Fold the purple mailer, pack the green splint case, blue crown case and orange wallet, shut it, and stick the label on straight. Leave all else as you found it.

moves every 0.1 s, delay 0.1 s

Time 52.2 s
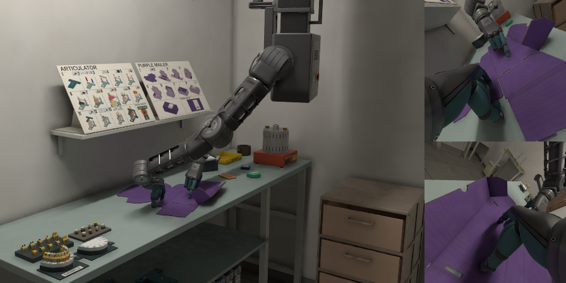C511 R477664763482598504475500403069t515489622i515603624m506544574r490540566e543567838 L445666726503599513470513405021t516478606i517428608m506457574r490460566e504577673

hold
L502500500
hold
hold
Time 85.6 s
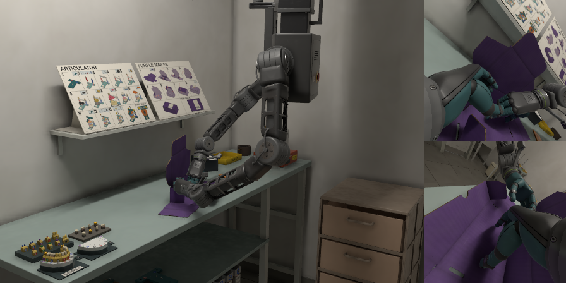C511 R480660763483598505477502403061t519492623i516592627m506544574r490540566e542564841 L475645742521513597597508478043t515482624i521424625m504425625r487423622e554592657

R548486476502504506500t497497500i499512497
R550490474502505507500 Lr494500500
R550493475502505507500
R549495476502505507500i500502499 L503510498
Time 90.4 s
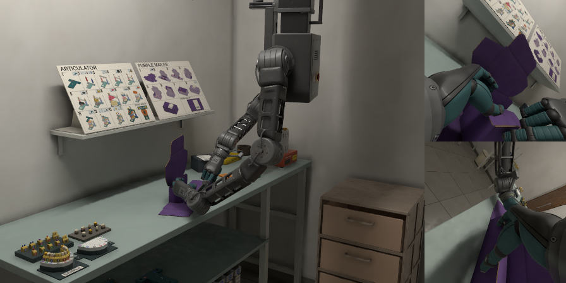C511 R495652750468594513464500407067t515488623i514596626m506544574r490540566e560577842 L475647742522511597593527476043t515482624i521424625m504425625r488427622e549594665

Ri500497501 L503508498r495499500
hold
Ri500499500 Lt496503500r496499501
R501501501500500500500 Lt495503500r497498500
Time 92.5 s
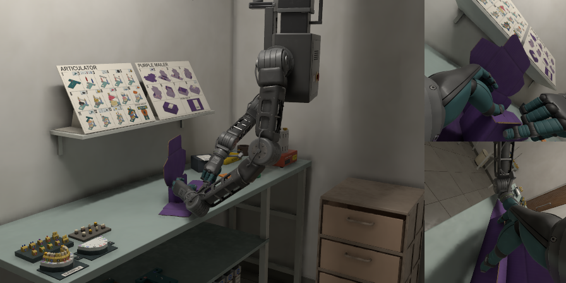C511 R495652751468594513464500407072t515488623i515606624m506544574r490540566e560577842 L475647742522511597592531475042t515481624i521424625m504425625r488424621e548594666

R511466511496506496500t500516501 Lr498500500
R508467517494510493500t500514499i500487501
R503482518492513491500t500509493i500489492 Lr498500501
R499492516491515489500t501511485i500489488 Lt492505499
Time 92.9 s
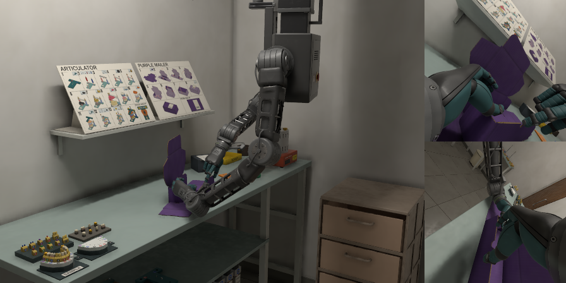C511 R498642754474596510457498410050t515503624i515593626m506544574r490540566e562574849 L475647742522511597592531475042t515481624i521424625m504425625r488424621e548594666

R497495516491515489500t501510484i501489483
R496496517491515489500t500507495i500497498
R497496517491515489500t499511499i501488495m500500497r500500498
R498497517491515489500t499502500i500498499m500500499r500500499 Lt492505499
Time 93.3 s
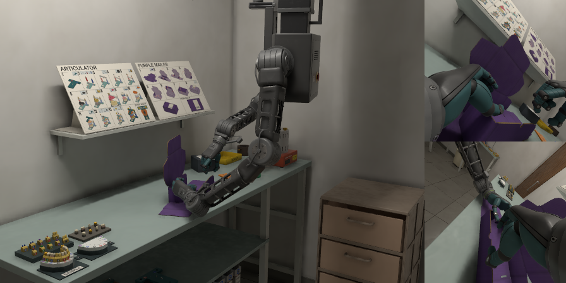C511 R497639761489599502439495421031t516515609i516579611m506544574r490540566e566573853 L475647742522511597592531475042t515482624i521424625m504425625r488423622e548594666

R497496517491515489500t500509496i501489494m500500498r500500498
R497497518491516489500t502516493i503486492m500500497r500500497 Lr497502499
R497496517490516489500t501495498i500505498m500500502r500500501 Lt492506500
R498497517490515489500t500490499
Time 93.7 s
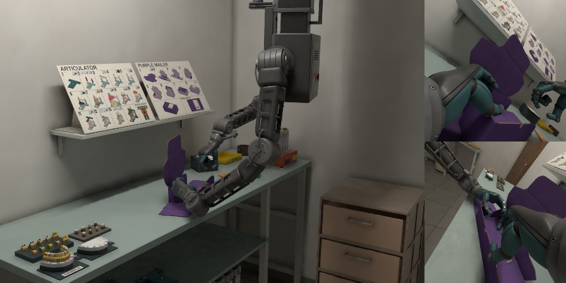C511 R496638767504599490423496437015t516526608i517567608m506544572r490540564e569571856 L475647742522511597592531475042t515482624i521424625m504425625r488423622e548594666

R497497517491515489500i498513502m500500503
R497497518491515489500 Lr498501500
R498497517491515489500
R498497518491515490500
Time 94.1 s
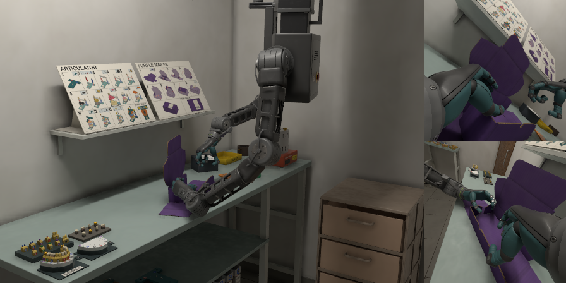C511 R495636773515596475411502455029t516517607i516578608m506544574r490540566e573570859 L475647742522511597592531475044t515483625i521424625m504425625r487424621e548594666

R498498518491515489500 Lt493503499
R499498517491515489500 Lr498501501
R498497517491515489500
R499497517491515489500 Lt493503499
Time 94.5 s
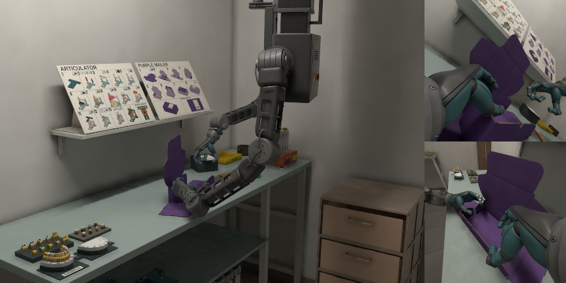C511 R494635779521590461405510471030t516516607i516578608m506544574r490540566e576568862 L475647742522511597592531475043t515483625i521424625m504425625r487424621e548594666

R498497518491515489500 Lr498501500
R499498518491516489500
R499498518491516490500 Lt493504499
R498499517491516490500e506494506
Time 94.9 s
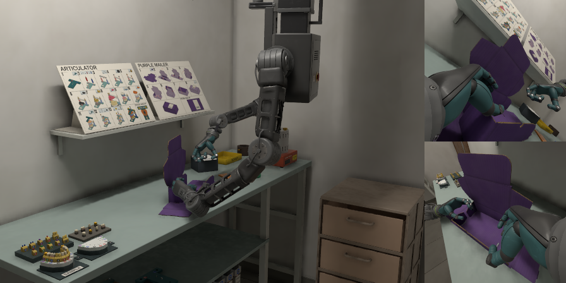C511 R493633786523579443403523493030t516516607i516578608m506544574r490540566e580567864 L475647742522511597592531475042t515482624i521424625m504425625r487424622e548594666

R497500518491515490500e505495505
R494501519492516490500
R492505520493517492500
R483514521498518496500 Lt493505499
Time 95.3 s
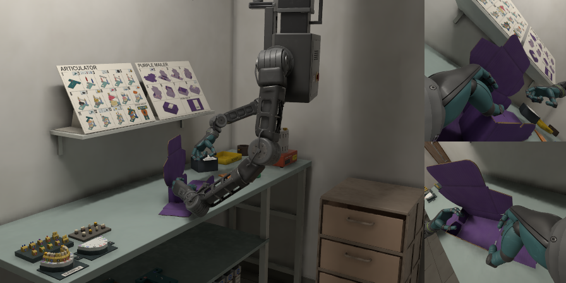C511 R491632793519568429407537510030t516516607i516578608m506544574r490540566e582566865 L475647742522511597592531475042t515482624i521424625m504425625r487424622e548594666

R473524522504517501500 Lr498501499
R466532521509516505500
R465535517511514507500
R471534505510511506500 Lr498501500
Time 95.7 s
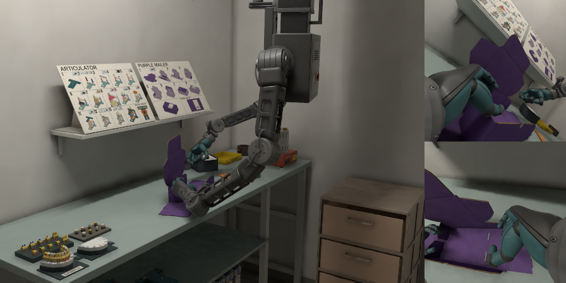C511 R480640802503569428413537532030t516516607i516578608m506544574r490540566e581570862 L475647742522511597592531475042t515482624i521424625m504425625r487424621e548594666

R479532490508508504500
R488528477
R496523473502502501500
R509513479501503501500 Lt493505500r498501501
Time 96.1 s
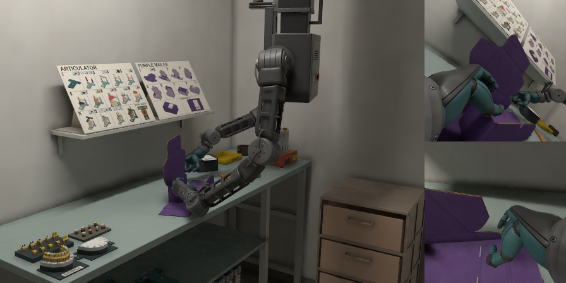C511 R470653800491576436416528545030t516516607i516578608m506544574r490540566e576578850 L475647742522511597592531475042t515482624i521424625m504425625r487424621e548594666

R522507486500506500500
R529506480499508499500e528513489
R527506476499510499500m500500503e527515483
R522505472499511500500e524517476
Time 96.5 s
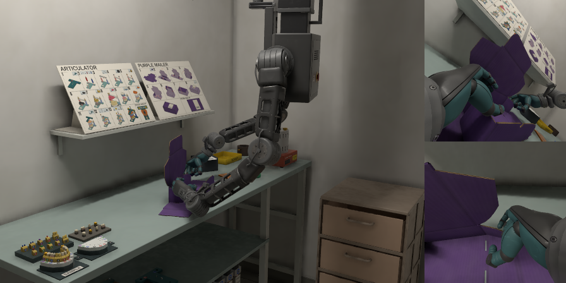C511 R475656795485577438419527552029t516516607i516578608m506543571r490540566e582583845 L475647742523511597592531475042t515482625i521424625m504425625r488425622e548594666

R516504469499512500500m499501504 Lr498499500
R508502468500513500500m499501504 Lt492505499r498498500
R501500467500514500500m500501501
R494499468500515500500m500500499
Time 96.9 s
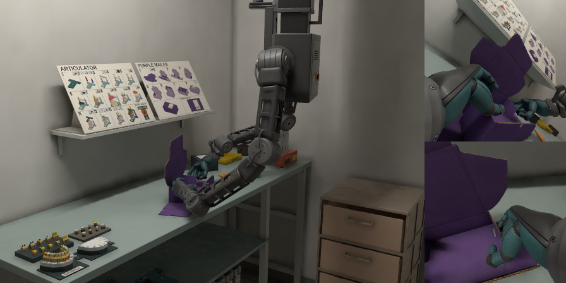C511 R481657784475577441429527565030t516516607i516579608m506544575r490540566e590590834 L475647742523511597592531475042t515482625i521424625m504425625r487424622e548594666

R488500471499516500500
R484500475500516500500e488508457
R482500481500515500500i500499500
R482499487500513500500i500499500 Lr498501499
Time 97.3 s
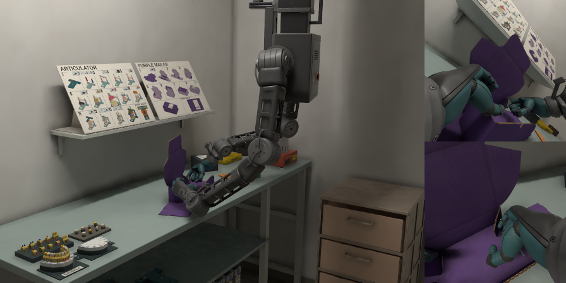C511 R476657773463577447444527578030t516516607i516578608m506544575r490540566e589595816 L475647742523511597592531475043t515482625i521424625m504425625r487423622e548594666

R485499491500511500500 Lr498502499
R491500495i500499500
Lt492504499
R501501501
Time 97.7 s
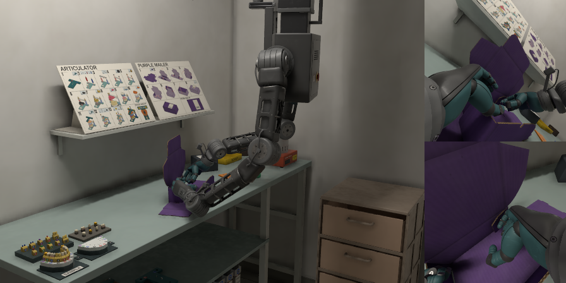C511 R469657769456577453456527586029t516516607i516578608m506544575r490540566e584595806 L475647742522511597592531475043t515483624i521424625m504425625r487423621e548594666

R501501500500500500500 Lr498503501
hold
hold
Ri500501500
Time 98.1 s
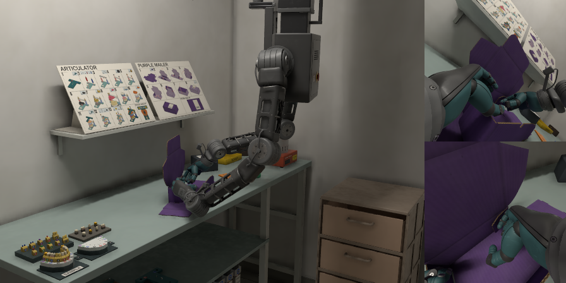C511 R469657769456577454457527586029t516516607i516577608m506544575r490540566e584595805 L475647742522511597592531475043t515482624i521424625m504425625r487422622e548594666

R509500506500495500500 Lr499503500
R522500515501488501500i500502500 Lr499504500
R530498524503484503500
R527492526507485508500
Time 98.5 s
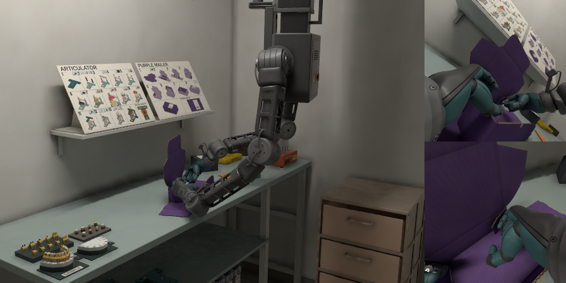C511 R472656771458577451451526583029t516516607i516577607m506544575r490540566e587596810 L474647742522511597592531475043t515483624i521424625m504425625r488424622e548594666

R518486523509489513500e528494531
R513484520510493516500e527495520 Lr498501499
R510484520511495517500i500499500e526496512
R510485520511495517500e526496507
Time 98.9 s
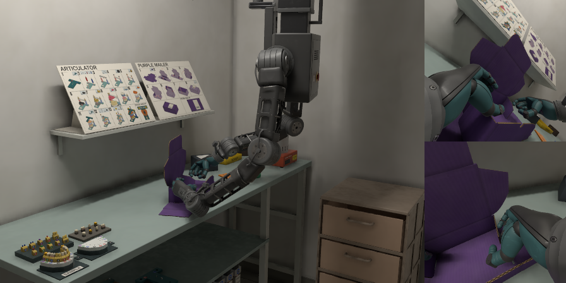C511 R480653780456576452436511576030t516516607i516578607m506544575r490540566e599594823 L475647742523511597592531475043t515482624i521424625m504425625r488425622e548594666

R510486518512493515500e522495509 Lr498500500
R511489514513491511500
R511492510515488507500
R511494507515487505500 Lr498500500
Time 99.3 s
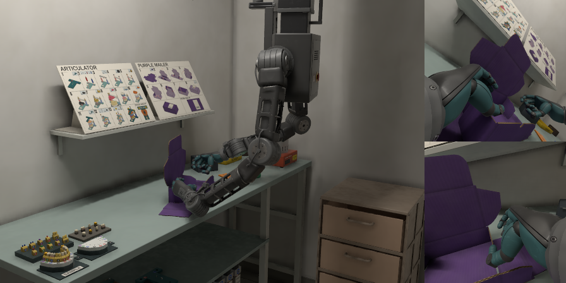C511 R483646789444573461429482568029t516516607i516578607m506544575r490540566e608592827 L475647742523511597592531475043t515482624i521424625m504425625r488425621e548594666

R511496505515486502500 Lr498500501
R512498502514486500500 Lt493504499
R511499501514485499500
R512501500515485498500
